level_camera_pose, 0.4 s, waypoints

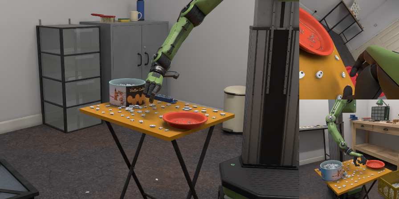R 4 391 1510, -31 90 -31, -2 -33 -94, 12, tips 17 28 107, 18 66 107, 6 43 74, -10 40 66. Base. Camera 444, 0 24 97, 100 -1 0
R501598628469590469498467406012t500500500i500500500m500500500r500500500 B500500500

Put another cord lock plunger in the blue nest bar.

R502600626482597486452479415011
